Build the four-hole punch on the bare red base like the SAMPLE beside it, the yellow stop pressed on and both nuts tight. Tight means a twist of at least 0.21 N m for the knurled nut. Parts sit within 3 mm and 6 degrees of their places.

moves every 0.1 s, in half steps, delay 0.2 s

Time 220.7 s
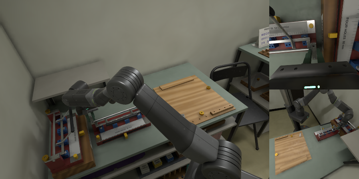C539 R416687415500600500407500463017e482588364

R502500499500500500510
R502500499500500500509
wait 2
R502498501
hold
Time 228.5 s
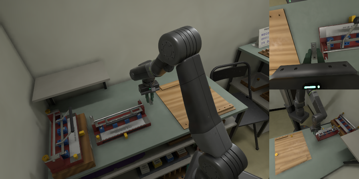C539 R501679441501600499406500467017e527561374

R474516505
R491514502
hold
hold
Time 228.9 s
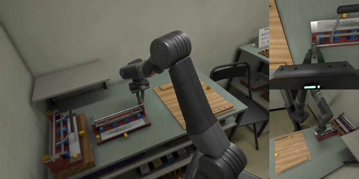C539 R489679443501600499407500463017e521565376

hold
hold
hold
R501498496
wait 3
R503500497
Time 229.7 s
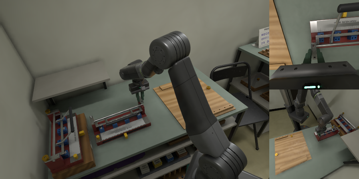C539 R489680443500600500407500463017e520565377

R503504497
R501506498
R501508498
R501508498
R501508498
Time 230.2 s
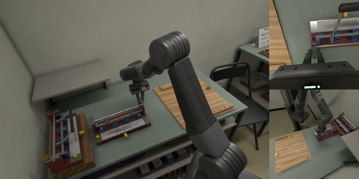C539 R489681443500600499407500463017e520565377

R501508498
R501508498
R501508498
R501508498
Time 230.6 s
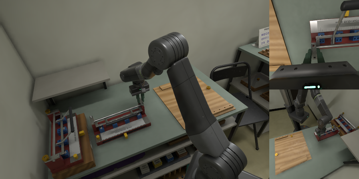C539 R489684443500600499407500463017e520566378

R501508498
R501508498
R501508496
R501508496
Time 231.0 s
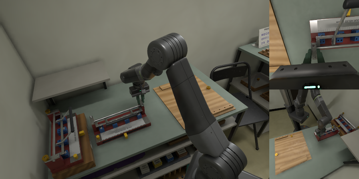C539 R489686444500600500407500463017e519567379

R501506498
R501502498
hold
hold
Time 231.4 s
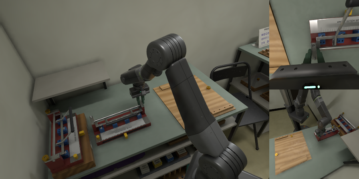C539 R489687443500600500407500463017e518568380

R501500498500500500510
R501500498500500500509
hold
hold
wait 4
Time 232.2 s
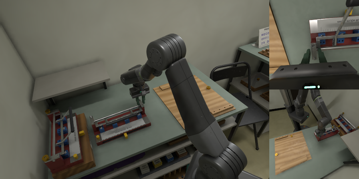C539 R489688443500600500407500463026e518568380

R507476496
R518458495
R546460493
R574474491500498500514
R598494487500496500500
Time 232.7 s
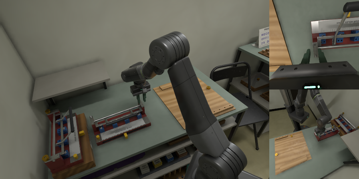C539 R492682443500600500407500463026e520566378

R611510485500494500500
R617518485500494500500
R619520486500494500500
R620522484500492500500
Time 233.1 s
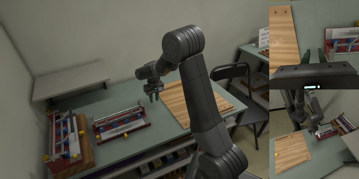C539 R513682441500600500408500460038e530561376

R620524484501492498500
R619522486501492498500
R619522486501492498500
R619522486501492498500
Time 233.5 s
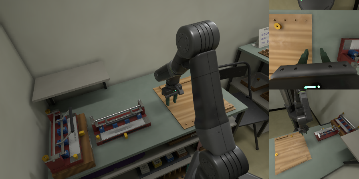C539 R539687438500600500411500455040e541559377

R617522485500494500500
R613522486500494500500
R604524487501494498500
R587530488501496498500
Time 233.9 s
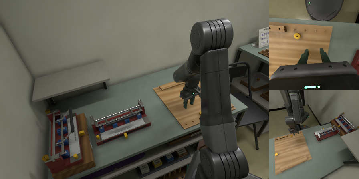C539 R564692435499600499413499451040e553559381

R567534491501498498500
R542534494
R520530496
R507518498
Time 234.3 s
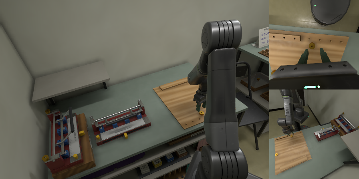C539 R582699434500600500415499448040e563562386

hold
R499498498
hold
hold
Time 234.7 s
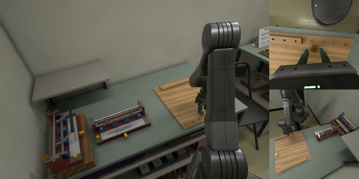C539 R583703433500600500415500448040e564565390

hold
hold
R498498499
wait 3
R500514500
R500530500
R498534499
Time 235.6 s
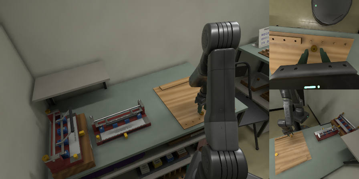C539 R583702433500600500415500448040e564564389

R499526498
hold
R501504498
hold
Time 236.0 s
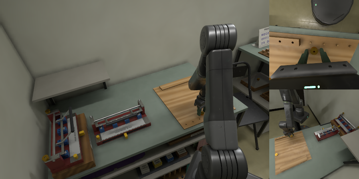C539 R583709434500600500414500448040e564568395

R499498498500498500460
R499498498
hold
hold
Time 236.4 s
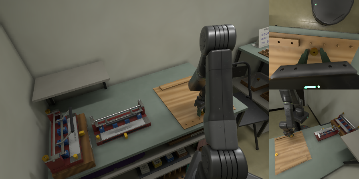C539 R583709434500600500415500448040e564569395

hold
hold
hold
hold
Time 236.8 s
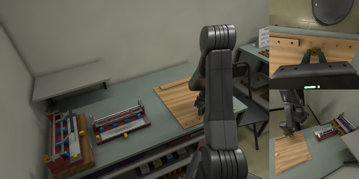C539 R583709433500600500415500447025e564569395

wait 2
R498474499
R492448498
R474426496
R452418494500496500500
R421422493500486500500
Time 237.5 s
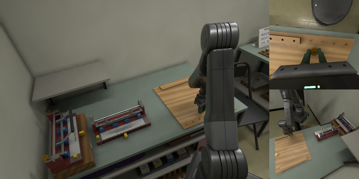C539 R582702433500600500415500448025e564565391

R395434489500476500500
R378450489500468500500
R372464489499464502500
R370478488499460502500
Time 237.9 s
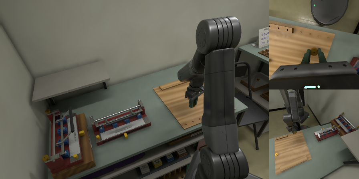C539 R563687432501600500422501437025e555556376

R368484488499458502500
R367486490499456502500
R367486490499454502500
R366488487499452502500
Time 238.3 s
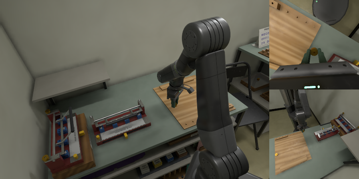C539 R536682430501600500444500417025e544554369

R366488487501450502500
R367486490502450501500
R367486490500450500500
R367486490499450502500
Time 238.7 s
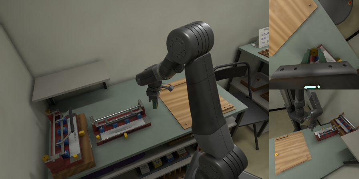C539 R507679427500600500476500403025e533555366

R368488488499450502500
R368486488499450502500
R368486488500452500500
R370486488500454500500
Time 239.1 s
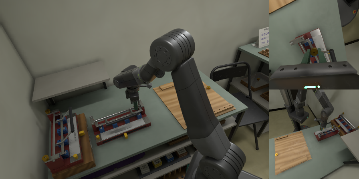C539 R479676425501600500513500401025e520559365

R370486488499456502500
R370486488499458502500
R372486489501462502500
R374490489501464502500
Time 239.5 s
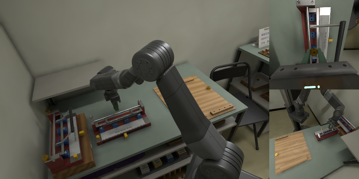C539 R450673423501600500546499411025e506566364

R378494489499468502500
R396508492500476500500
R419524492500484500500
R452532494
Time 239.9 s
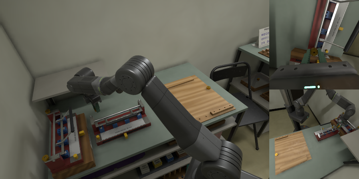C539 R423672420501600500567500425025e491578365

R480532498
R496520501501500502500
hold
hold
